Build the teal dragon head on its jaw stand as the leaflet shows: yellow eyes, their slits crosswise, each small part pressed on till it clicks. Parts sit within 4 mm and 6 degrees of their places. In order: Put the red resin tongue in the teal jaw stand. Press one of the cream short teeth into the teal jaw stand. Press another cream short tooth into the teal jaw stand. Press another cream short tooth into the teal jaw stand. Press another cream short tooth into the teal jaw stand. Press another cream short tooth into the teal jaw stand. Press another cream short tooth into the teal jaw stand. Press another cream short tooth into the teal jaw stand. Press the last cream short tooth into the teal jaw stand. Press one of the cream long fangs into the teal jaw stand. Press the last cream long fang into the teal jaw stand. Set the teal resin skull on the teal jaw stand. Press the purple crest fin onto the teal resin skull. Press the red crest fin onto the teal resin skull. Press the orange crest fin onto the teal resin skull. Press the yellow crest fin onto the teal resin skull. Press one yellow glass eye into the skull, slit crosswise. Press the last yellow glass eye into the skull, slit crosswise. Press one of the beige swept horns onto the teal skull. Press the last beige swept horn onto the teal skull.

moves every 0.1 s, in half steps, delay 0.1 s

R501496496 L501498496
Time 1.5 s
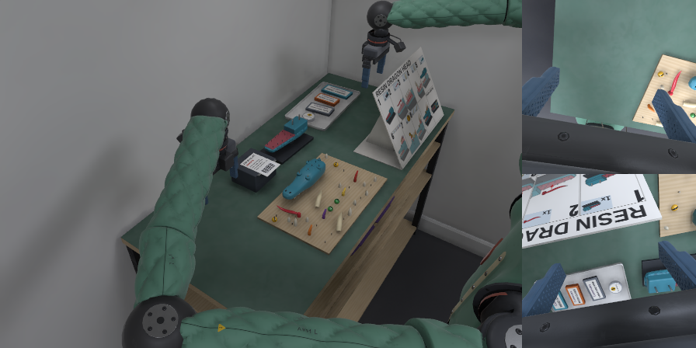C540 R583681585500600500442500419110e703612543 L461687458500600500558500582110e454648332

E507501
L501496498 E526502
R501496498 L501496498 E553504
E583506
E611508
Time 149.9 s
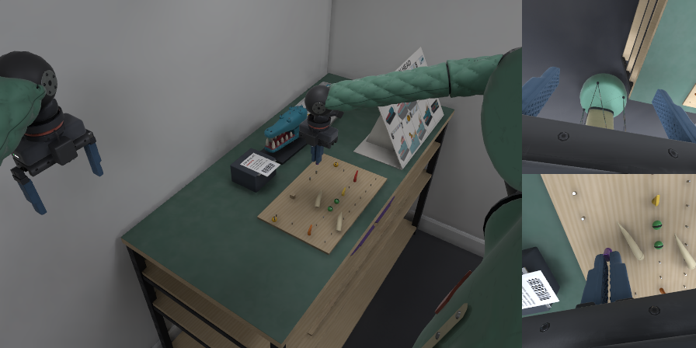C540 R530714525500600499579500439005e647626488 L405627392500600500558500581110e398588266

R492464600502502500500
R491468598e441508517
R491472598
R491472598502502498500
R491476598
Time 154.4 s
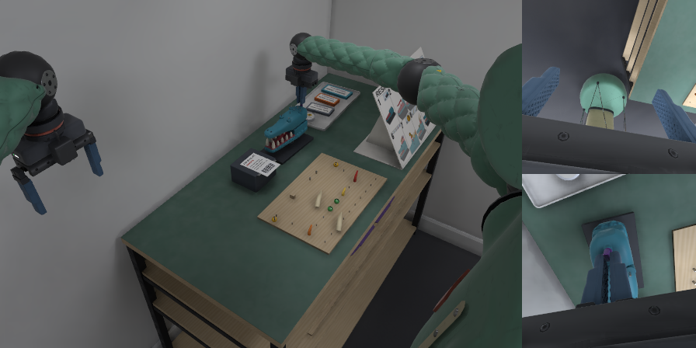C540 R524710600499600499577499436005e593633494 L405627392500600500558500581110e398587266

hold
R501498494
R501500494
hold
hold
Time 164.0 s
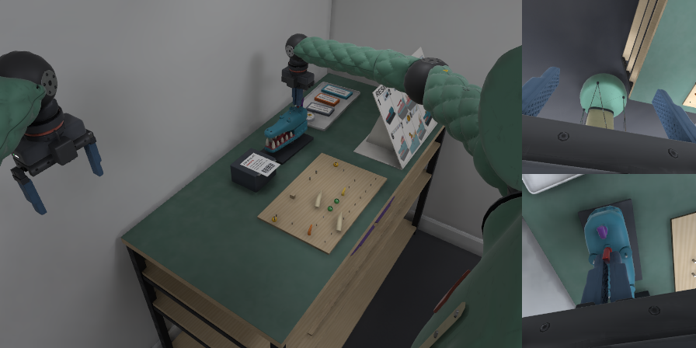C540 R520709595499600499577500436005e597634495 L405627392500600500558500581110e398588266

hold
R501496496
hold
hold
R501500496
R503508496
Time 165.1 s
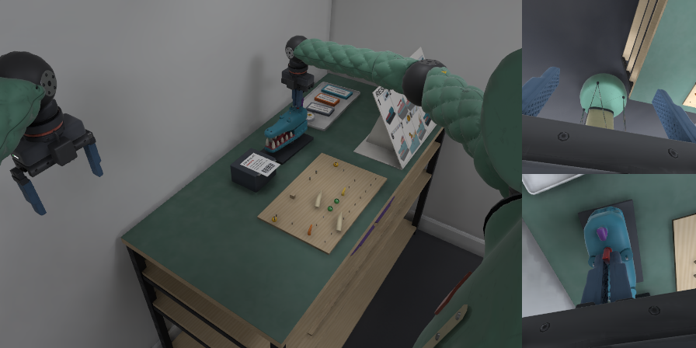C540 R520710595499600500577500436005e596635494 L405627392500600500558500581110e398588266

R501502496
R501494496
R501490496
R501488494e466496499
hold
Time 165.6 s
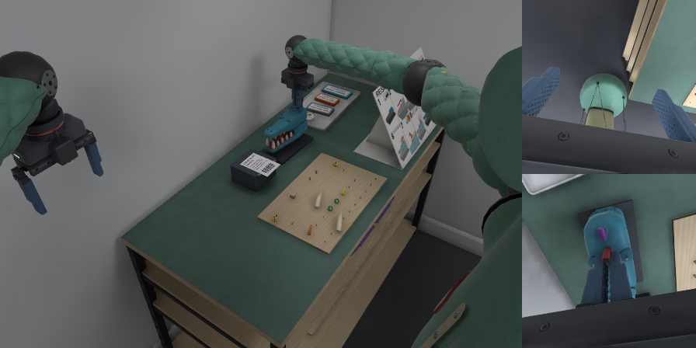C540 R520710595500600499577500436005e597634495 L405627393500600499558500581110e398588266

hold
hold
hold
hold
R501498496
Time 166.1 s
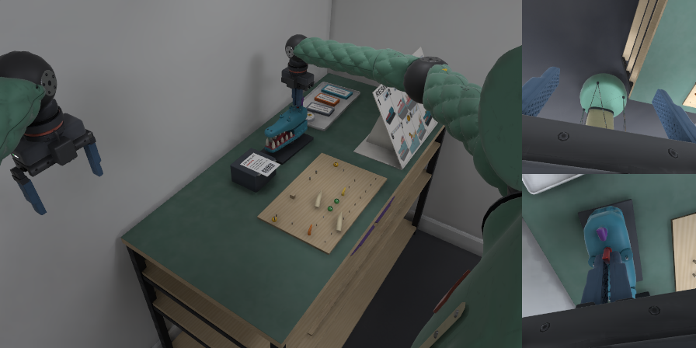C540 R520710595500600499577500436005e597633495 L405627392500600500558500581110e398588266

R501502496
hold
hold
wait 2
R501496494500500500510
R501496494500500500508
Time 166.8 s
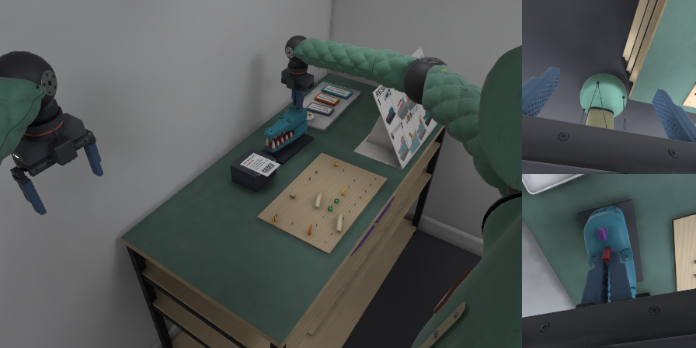C540 R520710595500600500577500436005e597633495 L405627392500600500558500581110e398588266

hold
hold
R503490496
R501466494
R500442484
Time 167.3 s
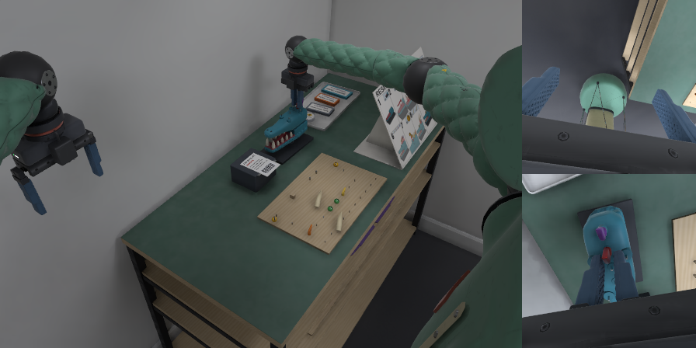C540 R520709595500600499577500436013e598632495 L405627392500600500558500581110e398588266

R502448448
R504466412
R504484393
R503494389e557496495
R501502389498498500500
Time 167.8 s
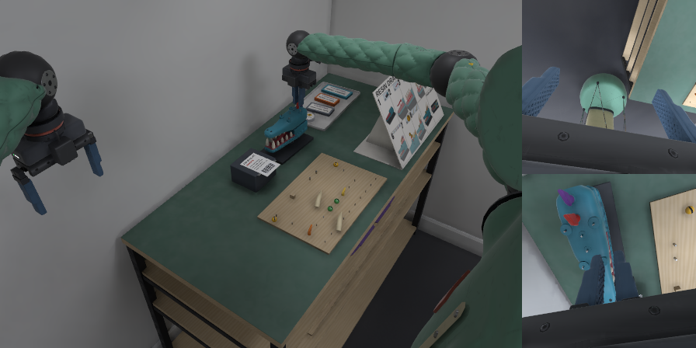C540 R520701576500600500577500436013e620628494 L405627392500600500558500581110e398588266

R501506391
R501512391
R501514391
R501516391498498502500
R503516391
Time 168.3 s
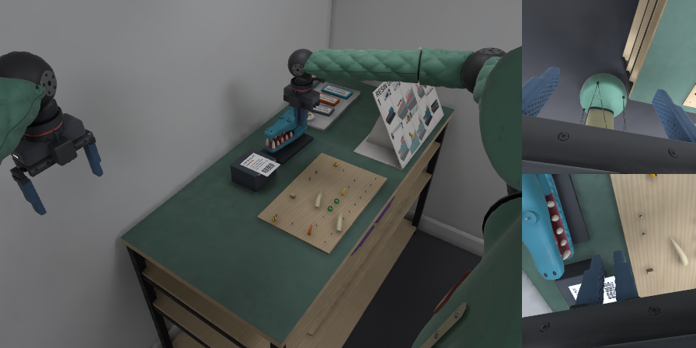C540 R520704547500600500578500437013e635628492 L405627392500600500558500581110e398588266

R505518393500498500500e515500496
R501522391
R500524395
R502526397
R502528397498498500500
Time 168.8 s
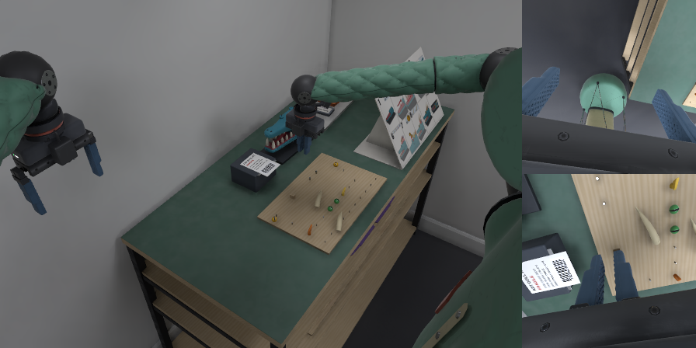C540 R521710518500600501578501438013e643627490 L405627392500600500558500581110e398588266

R503532393
R504532399
R504536399
R502542399500498500500
R501546401e473522504
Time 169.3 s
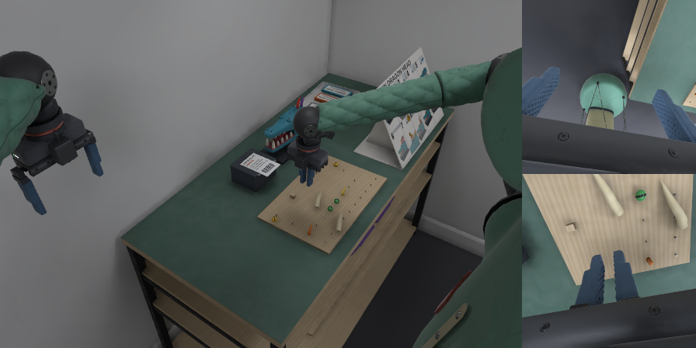C540 R521720491500600500579500439013e643631489 L405627392500600500558500581110e398588266

R502552407e471526504
R500554421
R503552440
R501538466
R500520484
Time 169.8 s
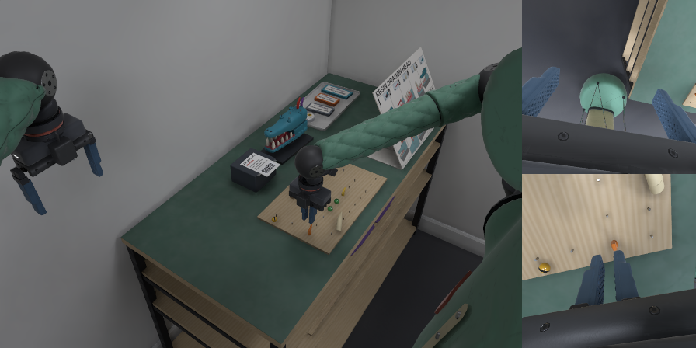C540 R521735470500600500579500439013e639637489 L405627392500600500558500581110e398588266

hold
hold
hold
R500510498500498500503
R500524498
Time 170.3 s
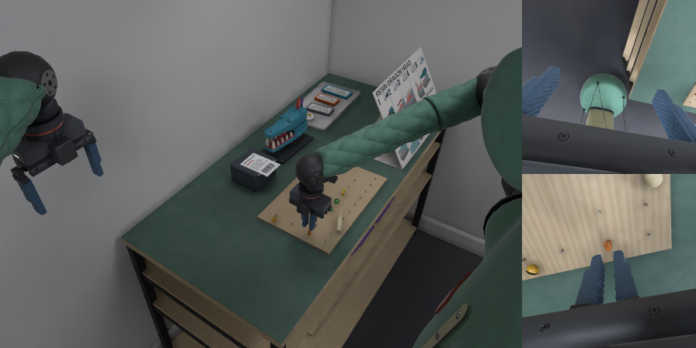C540 R521738469500600500580500440013e639638489 L405627392500600500558500581110e398588266

R502526498
R502520498
R500508498
R501500496
hold
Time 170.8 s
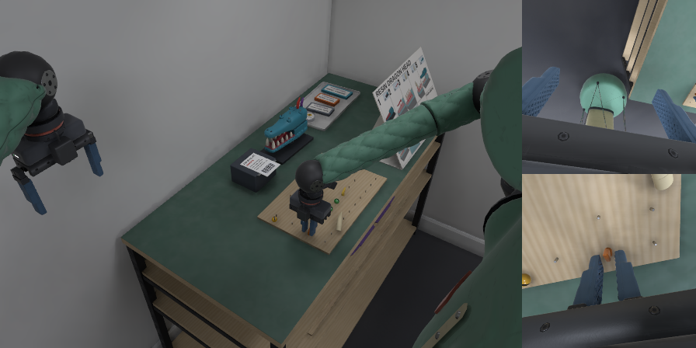C540 R522743469500600500580500440016e638640488 L405627392500600500558500581110e398588266

hold
R500498498500500500484
hold
R500496498
hold
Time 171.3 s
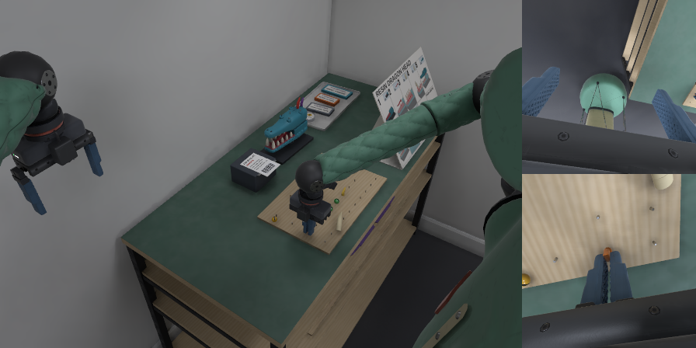C540 R522743469500600500580500440005e638640488 L405627392500600500558500581110e398588266

R500492498
R499474504
R500452514
R498434536
R497428558
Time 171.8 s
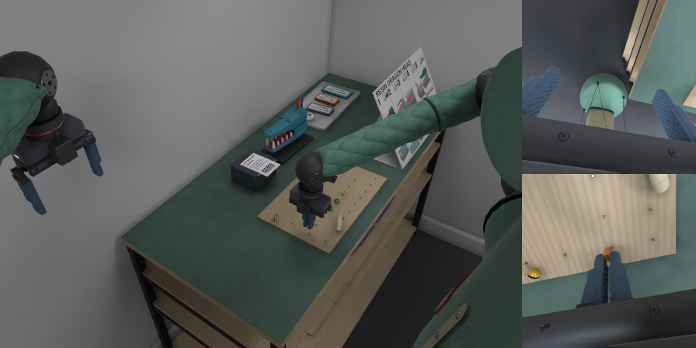C540 R521735474500600500580500440005e640637489 L405627392500600500558500581110e398588266

R496432574500502500500
R496440580
R497444587
R496452588e489484506
R496456590502502498500
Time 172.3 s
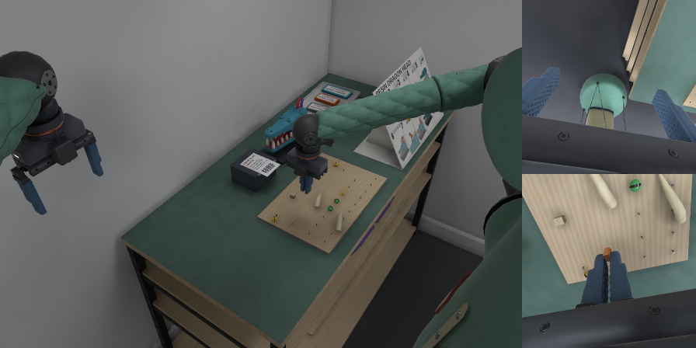C540 R520719497500600500580500439005e643630489 L405627392500600500558500581110e398588266

R496456592
R494462592
R496466592
R496468592
R495468594502502500500
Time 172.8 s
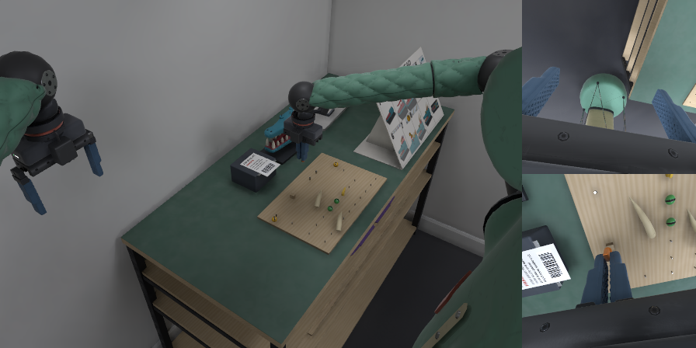C540 R519710524500600500579500439005e639628490 L405627392500600500558500581110e398588266

R495472594
R495474596502502500500e452504511
R495476596e446502512
R497476599502502500500
R495480596
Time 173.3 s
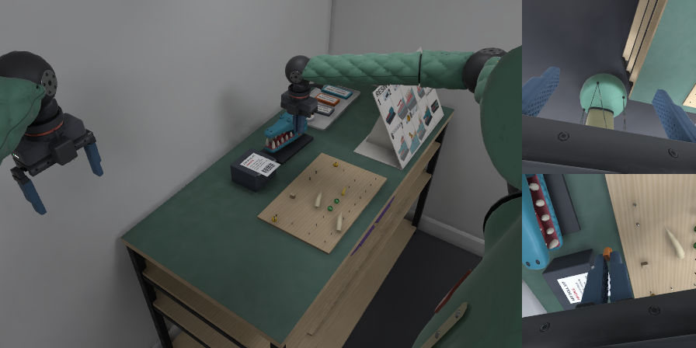C540 R518704551500600500578500437005e630628493 L405627392500600500558500581110e398588266

R497482599
R495486598
R495488598502502500500
R495494594
R496500588
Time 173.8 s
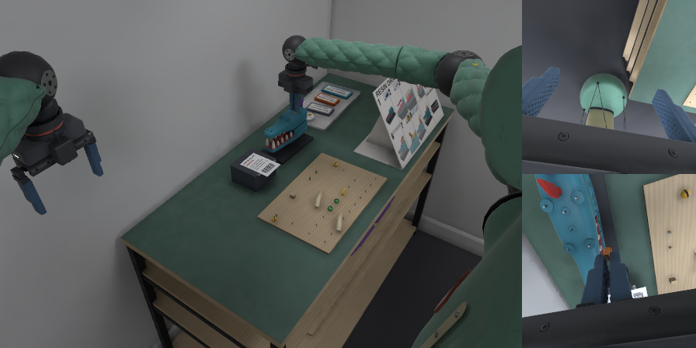C540 R516701579500600499577500437005e612630495 L405627392500600500558500581110e398588266

R497508568
R499512544e413510499
R501506518
hold
R503496496
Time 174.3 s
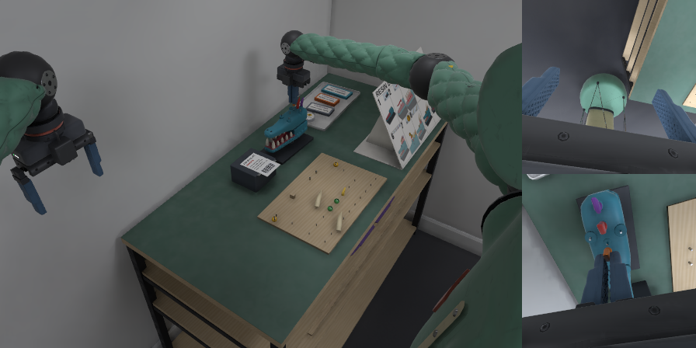C540 R516704590500600500577500436005e601631495 L405627392500600500558500581110e398587266

hold
hold
R500508498498502502500
R500516498
R500514498500500502500
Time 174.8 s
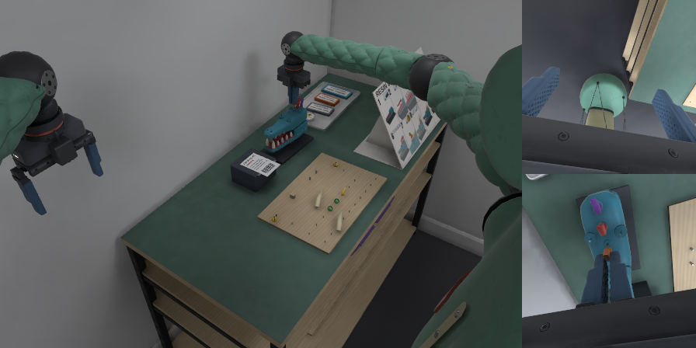C540 R516706591499600499577500436005e600631495 L405627392500600500558500581110e398587266

R501506496
R503502496
R501500496
R501500496
R501502496
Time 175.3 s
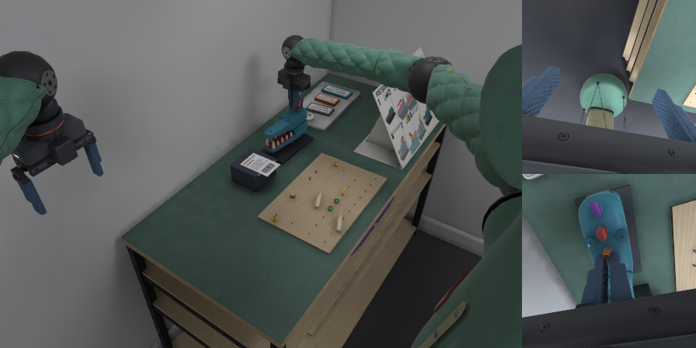C540 R516709591499600499577501436005e600633495 L405627392500600500558500581110e398587266

hold
hold
hold
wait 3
R501494494
hold
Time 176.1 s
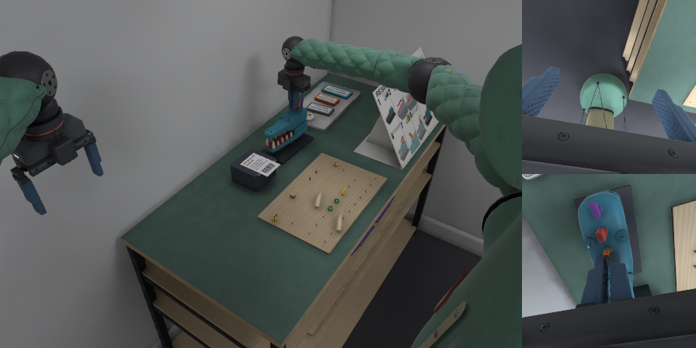C540 R516709591499600499577501436005e600633495 L405627392500600500558500581110e398587266

hold
hold
R501502496
R501510496
R501512496
R501514496
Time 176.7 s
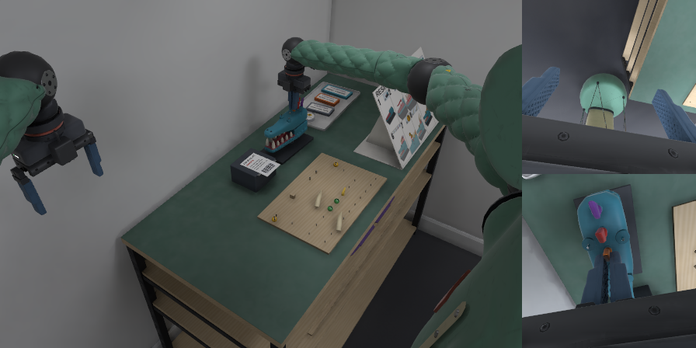C540 R516710590499600499577501436005e599634495 L405627392500600500558500581110e398587266

R501514496498500500500
hold
R501506496
R501500496
R501494496
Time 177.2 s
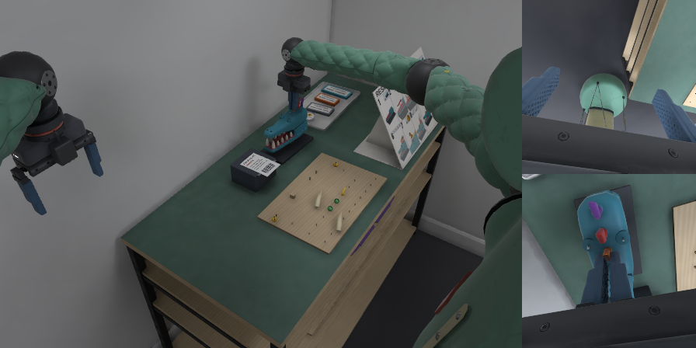C540 R516710591499600499577500436005e598634495 L405627392500600500558500581110e398588266

R501488496
R503488494
hold
hold
hold
